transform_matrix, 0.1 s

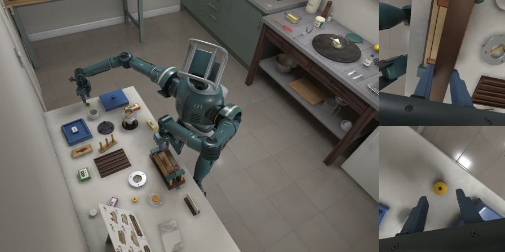R 318 -703 65, -1 0 -100, -87 -49 1, 47. L 306 3 183, 0 -1 -100, 94 -34 0, 27. Base. Camera 981 613 1449, -53 -37 -76, -64 76 9
right matrix: 0.489 -0.872 -0.007 0.318 -0.872 -0.489 -0.004 -0.703 0.000 0.008 -1.000 0.065; gripper: 0.047
left matrix: 0.337 0.941 0.001 0.306 0.941 -0.337 -0.011 0.003 -0.010 0.005 -1.000 0.183; gripper: 0.027
base: 0.000 0.000 0.000

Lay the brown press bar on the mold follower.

right matrix: 0.489 -0.872 -0.007 0.318 -0.872 -0.489 -0.005 -0.703 0.001 0.008 -1.000 0.065
left matrix: 0.337 0.942 0.001 0.307 0.942 -0.337 -0.002 0.004 -0.002 0.002 -1.000 0.177; gripper: 0.015
